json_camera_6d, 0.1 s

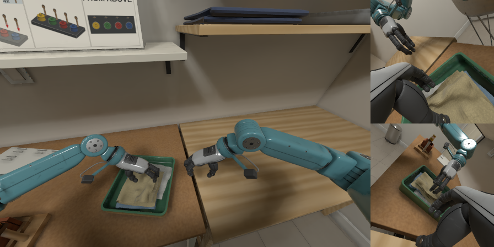R 55 181 448, -5 78 62, -99 -12 6, 50, tips 15 14 124, 21 80 126, 4 79 125. L -161 220 489, 9 78 61, -100 9 4, 62, tips 15 -10 125, 21 -86 126, 4 -87 125. Base. Head -12 38. Camera 536, 0 -79 -62
{"right": {"position": [0.055, 0.181, 0.448], "rotation": [-0.121, 0.613, -0.781, -0.991, -0.115, 0.064], "gripper": 0.050, "thumb": [0.015, 0.014, 0.124], "index": [0.021, 0.080, 0.126], "middle": [0.004, 0.079, 0.125]}, "left": {"position": [-0.161, 0.220, 0.489], "rotation": [0.022, 0.615, -0.788, -0.995, 0.086, 0.040], "gripper": 0.062, "thumb": [0.015, -0.010, 0.125], "index": [0.021, -0.086, 0.126], "middle": [0.004, -0.087, 0.125]}, "base": [0.000, 0.000, 0.000], "head": [-0.209, 0.664]}

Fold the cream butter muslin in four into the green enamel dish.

{"right": {"position": [0.054, 0.181, 0.448], "rotation": [-0.121, 0.613, -0.781, -0.991, -0.115, 0.064], "gripper": 0.050, "thumb": [0.015, 0.014, 0.124], "index": [0.021, 0.079, 0.126], "middle": [0.004, 0.080, 0.125]}, "left": {"position": [-0.168, 0.210, 0.492], "rotation": [0.022, 0.615, -0.788, -0.995, 0.093, 0.045], "gripper": 0.061, "thumb": [0.015, -0.008, 0.125], "index": [0.021, -0.085, 0.125], "middle": [0.004, -0.086, 0.125]}, "base": [0.000, 0.000, 0.000], "head": [-0.212, 0.664]}
